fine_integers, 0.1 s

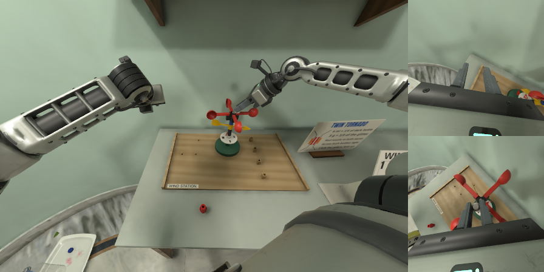R 476 -363 265, 52 37 -77, 58 -82 0, 18. L 590 -51 300, 75 -14 -65, -17 -98 0, 35. Base. Head -26 43. Camera 114 -36 547, 66 -32 -68, -43 -90 0
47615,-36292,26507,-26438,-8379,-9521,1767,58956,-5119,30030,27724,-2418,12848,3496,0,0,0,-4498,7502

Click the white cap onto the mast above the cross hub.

47798,-37233,26255,-26567,-8088,-9607,0,58969,-5106,30017,27730,-2415,12845,3496,-1,0,3,-4496,7497
